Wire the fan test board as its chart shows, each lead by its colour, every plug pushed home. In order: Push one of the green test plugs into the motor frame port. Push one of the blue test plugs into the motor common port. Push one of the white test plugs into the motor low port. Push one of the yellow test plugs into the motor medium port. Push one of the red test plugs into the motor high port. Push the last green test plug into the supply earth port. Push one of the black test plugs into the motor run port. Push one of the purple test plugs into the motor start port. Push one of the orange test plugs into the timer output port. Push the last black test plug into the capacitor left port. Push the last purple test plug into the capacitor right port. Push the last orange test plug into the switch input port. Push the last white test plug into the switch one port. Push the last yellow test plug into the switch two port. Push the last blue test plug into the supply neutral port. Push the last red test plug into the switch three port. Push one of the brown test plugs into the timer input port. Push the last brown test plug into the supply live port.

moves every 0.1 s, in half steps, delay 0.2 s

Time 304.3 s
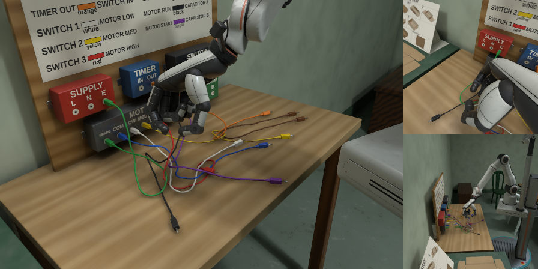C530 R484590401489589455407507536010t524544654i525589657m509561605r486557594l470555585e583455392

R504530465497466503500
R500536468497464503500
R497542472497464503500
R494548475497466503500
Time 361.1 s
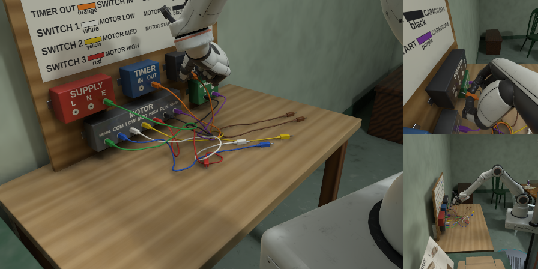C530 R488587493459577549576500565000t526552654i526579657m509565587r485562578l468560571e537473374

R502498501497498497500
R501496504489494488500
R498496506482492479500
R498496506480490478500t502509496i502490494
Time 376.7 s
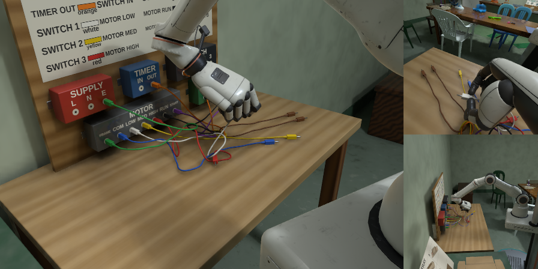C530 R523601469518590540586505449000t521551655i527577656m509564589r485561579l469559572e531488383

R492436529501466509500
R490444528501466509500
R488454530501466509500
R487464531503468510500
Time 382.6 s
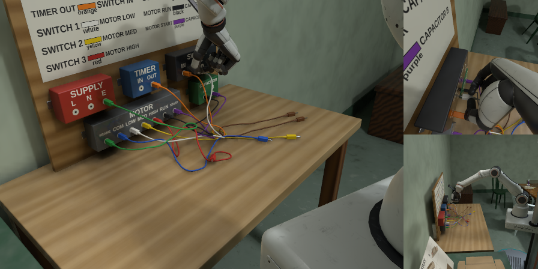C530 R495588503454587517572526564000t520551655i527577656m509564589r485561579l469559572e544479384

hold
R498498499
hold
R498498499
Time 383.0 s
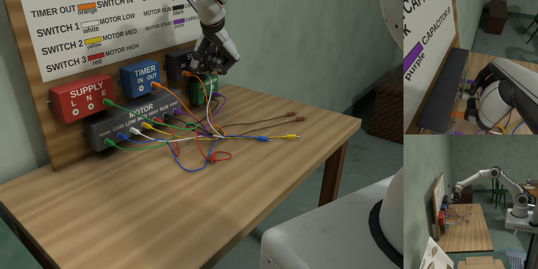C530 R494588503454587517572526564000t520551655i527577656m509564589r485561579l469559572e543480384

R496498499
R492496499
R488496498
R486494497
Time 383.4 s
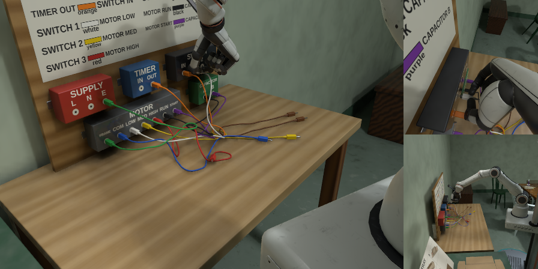C530 R494588503454587517572526564000t520551655i527577656m509564589r485561579l469559572e543480384

R485494499
R487494502
R484496503
R484494505502498501500
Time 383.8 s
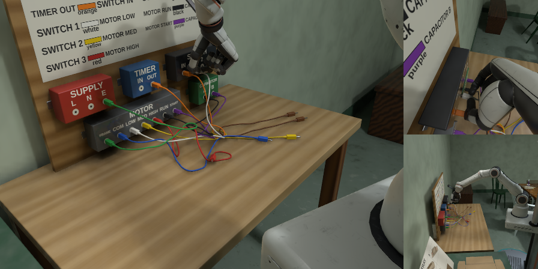C530 R494587502454587517573526564000t520551655i526578656m509564589r485561579l469559572e543480384

R484494505
R483496507
R481496506
hold
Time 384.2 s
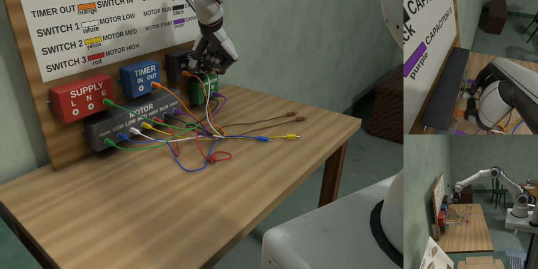C530 R493587503454587517572526564000t520551655i526578656m509564589r485561579l469559572e543480384

R482496504
R484498503
hold
hold
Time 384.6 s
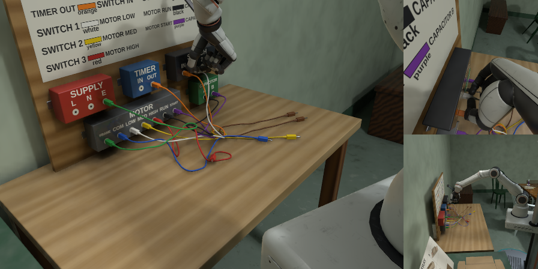C530 R492587504454587517572526564000t520551655i526579656m509564589r485561579l469559572e542481384

R490498503t504512495i502489495
R494500504t501500500i500499500
R495500502t500499500i500501500
Rt501498500i500502500
R496500499t500498500i500501500
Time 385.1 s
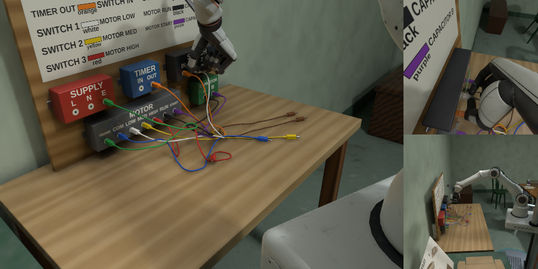C530 R492587504453587517572526564000t520551655i526579656m509564589r485561579l469559572e542481384

Rt500497500i500502500
Rt502492501i499508500m500498506r500497504l501498505
R501498496t503491501i498509500m500497510r501496505l500498505
R506492496t504492501i499506500m500497511r500498508l501498508
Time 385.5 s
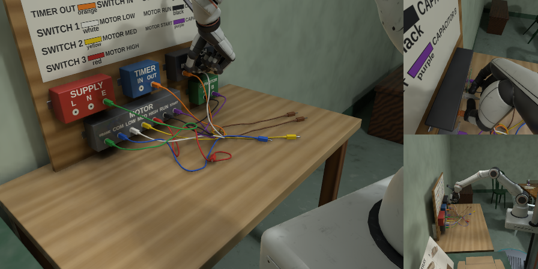C530 R491587504454587517572526565004t520548654i526582657m509564589r485561580l469559572e542481384

R508484494t503496500i499501500m500500509r500499505l501499506
R516476491t502501499i500499500m500501506l500500504
R522472486t500504499r500500503l500500502
R525474483r500500503l501500502
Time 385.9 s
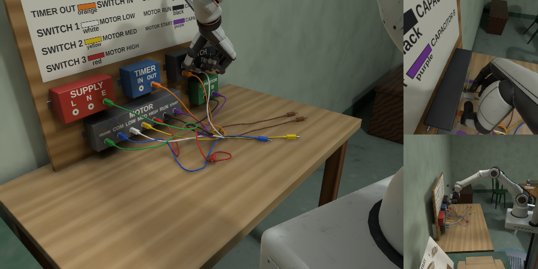C530 R493585504454587517572526565015t525540655i525590657m509561603r486558588l469556581e543479383

R523478483m499500501r500500503l501500502
R517486489t500501500r500500503l501499502
Rm500500501
Rr500500502
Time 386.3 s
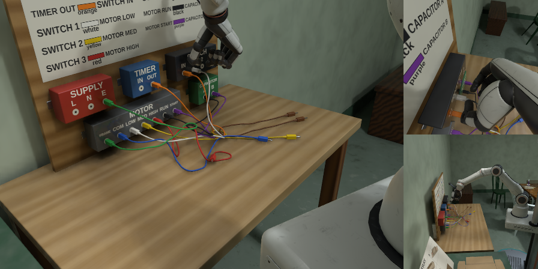C530 R497581500454587517572526565011t525543654i525589657m509561605r486557592l470556584e546474379

hold
hold
R508494494498508499500
R517492489497516497500
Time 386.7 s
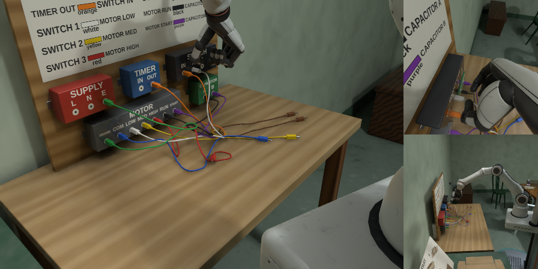C530 R498581500454587517572526564010t525544654i525589657m509561605r486557594l470555585e546474380

R525492483497524497500
R531494479495530496500
R536496476496534494500
R538498477496534492500
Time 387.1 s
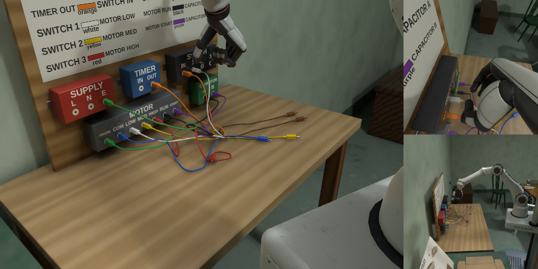C530 R502579498458588521581526553010t525544654i525589657m509561605r486557594l470555585e546473378

R536502474494536492500
R537504473494538492500
R537506473496538492500
R537508473496536492500
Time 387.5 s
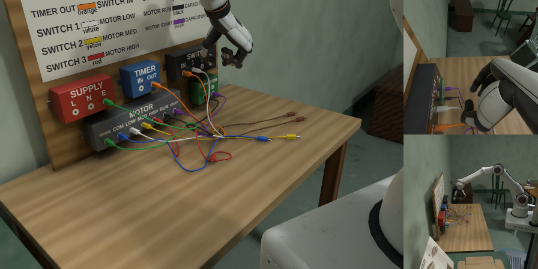C530 R510579494469590529593523529010t525544654i525589657m509561605r486557594l470555585e544473377

R535510472496536492500
R535512472498538493500
R535514472498538493500
R537516473496538492500
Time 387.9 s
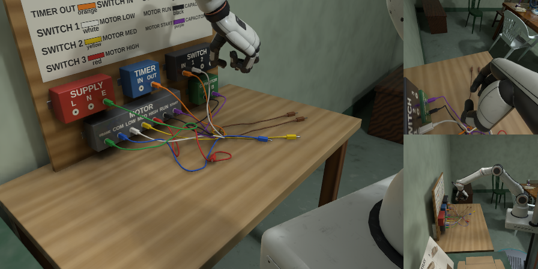C530 R520581488484592535598518499010t525544654i525589657m509561605r486557594l470555585e542475378

R535518472497536490500
R535518472499536491500
R536520470498538493500
R535518472498538493500
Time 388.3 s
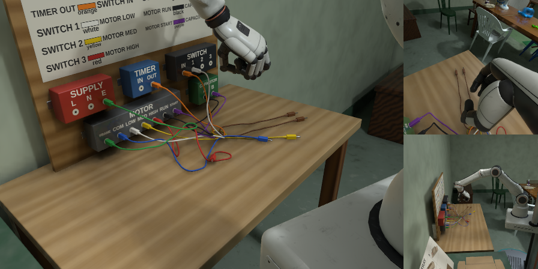C530 R527584483497593537596513475010t525544654i525589657m509561605r486557594l470555585e541478381

R535520472499536491500
R535520472499538491500
R533522471499538491500
R533526473499536491500
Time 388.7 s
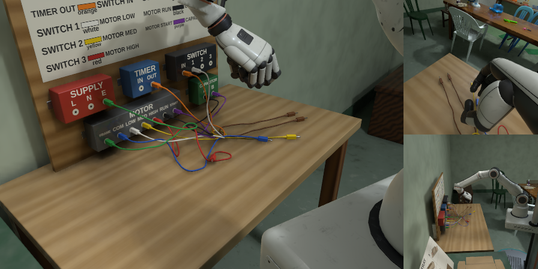C530 R535588477513593536586508449010t525544654i525589657m509561605r486557594l470555585e540484385

R532530475498536493500
R529532478498536493500
R526538479501538492500
R524544481501538492500
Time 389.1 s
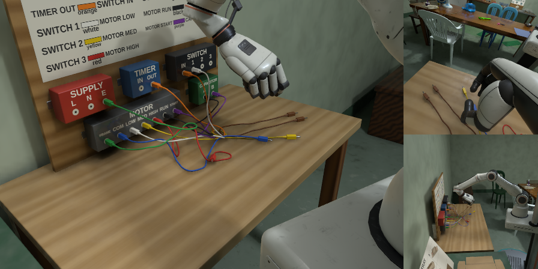C530 R543594471527591530569503427010t525544654i525589657m509561605r486557594l470555585e540491391

R521550482500536494500
R519552483500534494500
R516552484500532494500
R513548487502528494500
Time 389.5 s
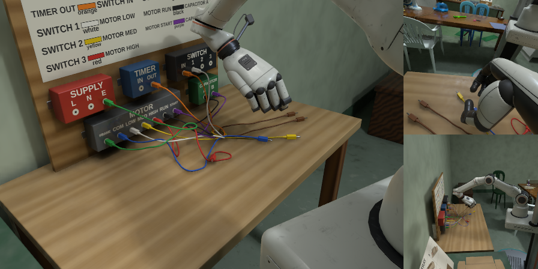C530 R548604467540589521546500411010t525544654i525589657m509561605r486557594l470555585e541504398

R510540491501522496500
R509528493501516498500
R506514496500508500500
R503504497
